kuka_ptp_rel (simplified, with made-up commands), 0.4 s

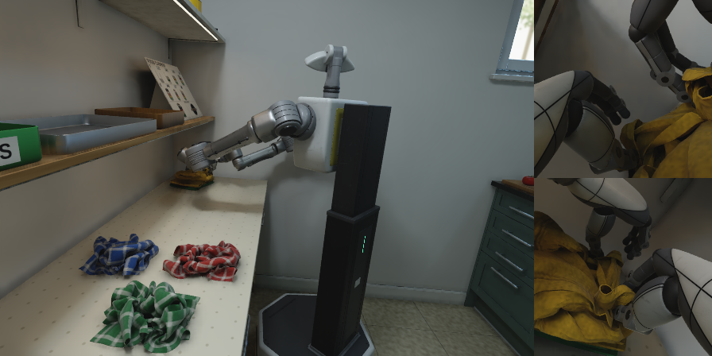R joints 63 20 -83 73 3 -55 92, 780 60 867, 37 6 -93, 91 15 38, 2, tips 18 48 132, 25 66 137, 6 66 135, -12 58 131. L joints 53 34 -62 63 36 -2 13, 875 123 897, 59 -22 -77, -50 66 -57, 44, tips 14 -20 134, 25 -81 135, 7 -80 135, -12 -81 132. Torso joints 749. Base. Camera -594 1077 1313, 64 -72 -26, -73 -68 7

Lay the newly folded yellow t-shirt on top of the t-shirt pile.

R: GRIP(0.0)
L: PTP_REL {A1 0.25, A2 -0.59, A3 -0.80, A4 -1.38, A5 0.58, A6 0.84, A7 -0.12}
L: GRIP(43.8)
L: SET_thumb({thumb_x 0.7, thumb_y -1.3, thumb_z 0.2})
L: SET_ring({ring_x 0.0, ring_y 1.1, ring_z 0.0})
